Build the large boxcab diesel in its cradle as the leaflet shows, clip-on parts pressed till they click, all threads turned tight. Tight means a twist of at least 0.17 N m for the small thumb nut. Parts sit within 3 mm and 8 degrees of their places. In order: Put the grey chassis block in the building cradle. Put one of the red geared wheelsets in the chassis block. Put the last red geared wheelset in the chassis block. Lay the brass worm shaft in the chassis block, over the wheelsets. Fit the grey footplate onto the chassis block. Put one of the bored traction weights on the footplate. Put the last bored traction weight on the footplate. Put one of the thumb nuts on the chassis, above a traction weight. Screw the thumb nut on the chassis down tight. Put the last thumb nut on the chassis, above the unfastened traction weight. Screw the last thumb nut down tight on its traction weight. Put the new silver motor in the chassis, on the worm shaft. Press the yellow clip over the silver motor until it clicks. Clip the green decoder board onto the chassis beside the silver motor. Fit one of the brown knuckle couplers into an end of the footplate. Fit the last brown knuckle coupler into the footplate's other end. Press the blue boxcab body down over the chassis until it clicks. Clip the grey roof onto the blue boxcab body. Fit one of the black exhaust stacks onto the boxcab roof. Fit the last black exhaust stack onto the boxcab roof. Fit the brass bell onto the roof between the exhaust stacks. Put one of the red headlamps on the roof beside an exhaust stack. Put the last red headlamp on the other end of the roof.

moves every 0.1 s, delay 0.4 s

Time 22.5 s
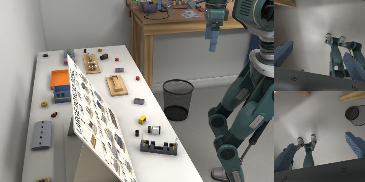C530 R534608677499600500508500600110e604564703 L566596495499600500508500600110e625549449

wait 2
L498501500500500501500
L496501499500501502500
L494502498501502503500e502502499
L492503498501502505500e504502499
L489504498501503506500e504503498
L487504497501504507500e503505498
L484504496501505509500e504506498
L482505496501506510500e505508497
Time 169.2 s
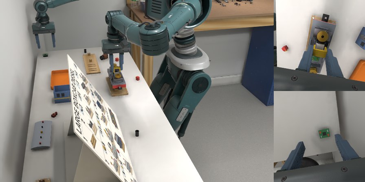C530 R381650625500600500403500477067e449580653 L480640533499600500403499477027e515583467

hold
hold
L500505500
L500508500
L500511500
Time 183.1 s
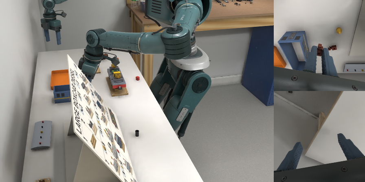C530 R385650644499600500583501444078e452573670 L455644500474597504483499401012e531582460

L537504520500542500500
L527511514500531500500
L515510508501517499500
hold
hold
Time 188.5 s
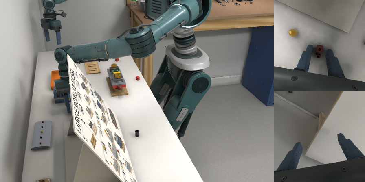C530 R385650644499600500583501444078e452573670 L442661486510597477409500459031e504588475

hold
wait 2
L500488500
L500475501
L502467505
L505466511500501500500
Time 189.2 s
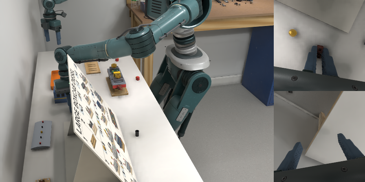C530 R385650644499600500583501444078e452573670 L442661486510597477409500459012e504588475

L511472525500502500500
L516480538500502500500
L519487545500503499500
L520490548500503499500
L521491549500503500500
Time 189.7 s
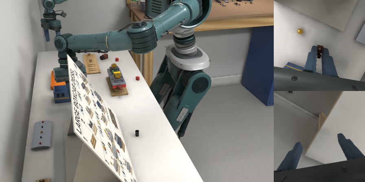C530 R385650644499600500583501444078e452573670 L443648489509597477408499460012e506582472

L521491549500503500500e486496511
L521491549501503499500
L521491549501503499500
L520491549500504500500e478490522
L521491549500504500500e476488527
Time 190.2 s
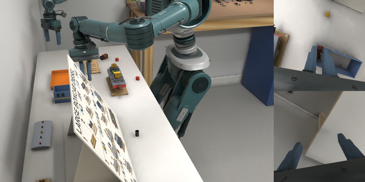C530 R385650644499600500583501444078e452573670 L453640513508597476406499465012e503581475

L521492548501503500500e477485528
L520495546501503499500e477485532
L518501542500503499500
L515509536500502500500
L509522522
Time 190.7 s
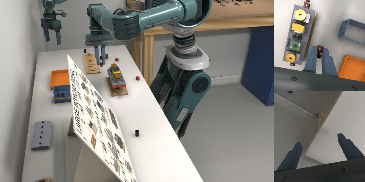C530 R385650644499600500583501444078e452573670 L465634541506597475404499472012e491577486

L503529508
L501520501
hold
L499500500
hold
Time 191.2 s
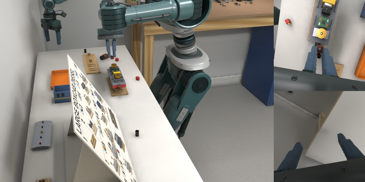C530 R385650644499600500583501444078e452573670 L474638561506597474403499476012e482576501

L499501500500501500500
L500507501
L500513502500501500500
L500512500
L500509498
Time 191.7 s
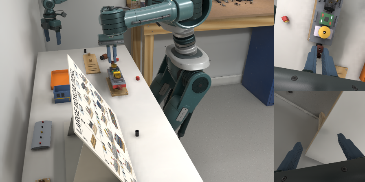C530 R385650644499600500583501444078e453573670 L474643561506597475403499476012e482579502

L500507499
L500506500
L500504500
hold
hold
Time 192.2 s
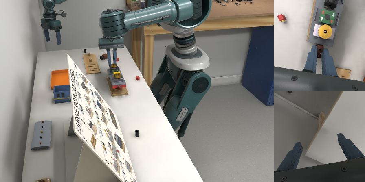C530 R385650644499600500583501444078e452573670 L474648561505597475403499477012e482582502

hold
L500503500
L500505500
hold
hold
L500502500500500500512
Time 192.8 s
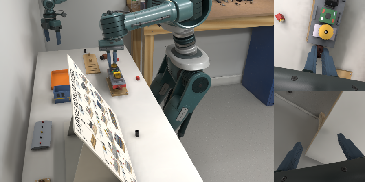C530 R385650644499600500583501444078e453573670 L474650561505597475403499477012e482583503

hold
hold
hold
hold
hold
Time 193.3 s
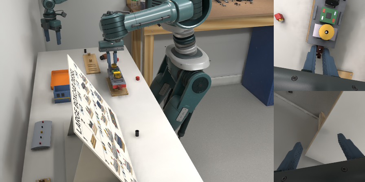C530 R385650644499600500583501444078e452573670 L474651561505597475403500477019e482583503

L500487500
L499474499500501500503
L497468496501503500500
L492468491501508500508
L481479478503521500500
L471493466505533500510
L466503460506538499500
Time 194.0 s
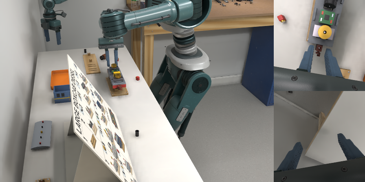C530 R385650644499600500583501444078e452573670 L473646561505597475402499478027e482580502

L465507458506540498511
L465508458506540498500
L466509459506540497511
L467509458505541496500
L467508458504542495511
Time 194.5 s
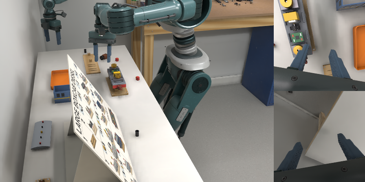C530 R385650644499600500583501444078e452573670 L462637547496598482403500523045e490574488

L468508458503541494500
L470508461502538495500
L482505477501524497500
L494501493500509499500
hold
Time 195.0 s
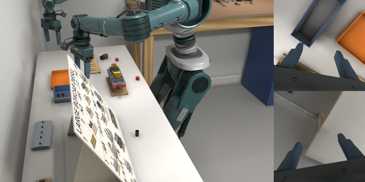C530 R385650644499600500583501444078e452573670 L443642524495600498446499584074e501576476

hold
hold
hold
L501514500
L501527499500499500500
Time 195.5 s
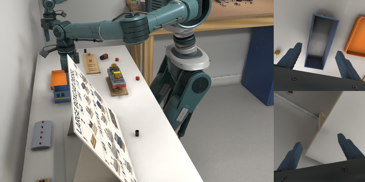C530 R385650644499600500583501444078e453573670 L435644513500600501480499598075e500577477

L501527499
L500519500
L500511500
hold
hold
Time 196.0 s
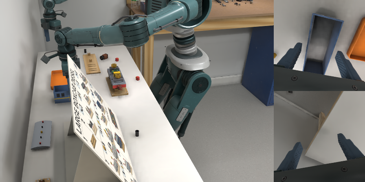C530 R385650644499600500583501444078e453573670 L435651513500600501479499598075e499580477

L500499500500500500460
L500499500500500500460
L500500500500500500460
L500500500500500500460
L500500500500500500460
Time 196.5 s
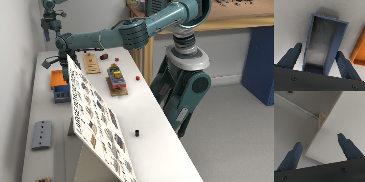C530 R385650644499600500583501444078e452573670 L435655513500600501479499598075e499582478

L500500500500500500490
L500500500500500500490
L500500500500500500490
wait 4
L500488500
L500476500
L503467502500496500500e502482496
L509465506500490500500e506479493
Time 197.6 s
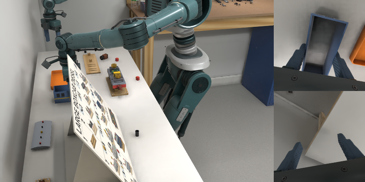C530 R385650644499600500583501444078e452573670 L435655513500600501479499598055e499582478

L522470513500478500500e509485491
L534478519500466500500e514491488
L540483523500458500500e515492489
R500500500 L543486526500454499500e512492491
L545487527500453499500
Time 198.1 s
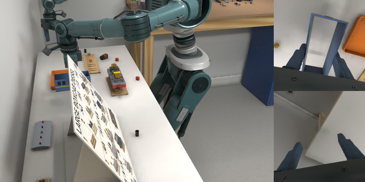C530 R385650644499600500583501444078e452573670 L438640515499600501467499594055e501575476

L545488526501454500500
L543489525501455500500
L541492524500458499500
L533502520500466499500
L523511515501475500500e497503502
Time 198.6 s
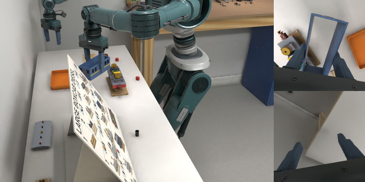C530 R385650644499600500583501444078e452573670 L461632528499600500408499540055e508571470

L512510508501486500500
L504503502
hold
hold
L499507500
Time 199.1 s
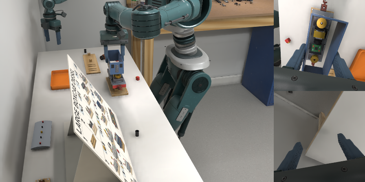C530 R385650644499600500583501444078e452573670 L479632539499600500402499478055e508570470

L499515500
L500517500
L500516500
L500514500499501500500
L500510500
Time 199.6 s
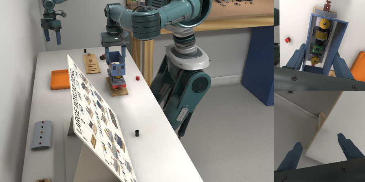C530 R385650644499600500583501444078e452573670 L479635539499600500403499477055e508571470

L500505500500500500500
hold
hold
L500506500
L500510500
